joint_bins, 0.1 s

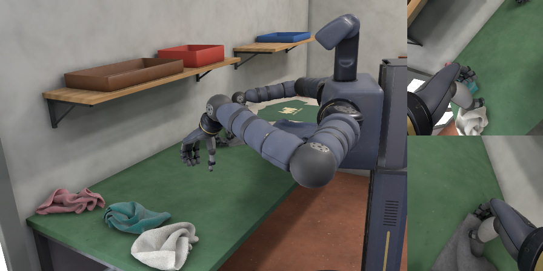R joints 67 71 -76 91 96 -49 -23, 553 -378 15, -2 -2 -100, 80 60 -3, 24, tips 15 26 123, 21 65 124, 4 66 125, -13 65 122, -28 67 109. L joints 101 80 -85 121 96 -66 7, 459 289 193, 0 0 -100, -82 58 0, 52, tips 15 -13 124, 21 -80 125, 4 -80 125, -13 -81 122, -27 -83 109. Torso joints 604. Base. Camera 148 1322 647, 27 -91 -32, -96 -26 -5

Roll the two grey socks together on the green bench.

128 128 128 128 128 128 128 55 128 124 128 128 126 128 128 127 129 128 128 128 128 128 128 128 128 128 128 128 128 128 138 128 128 128 128 128 128 128 128 128 128 128 128 128 128 128 128 128 128 128
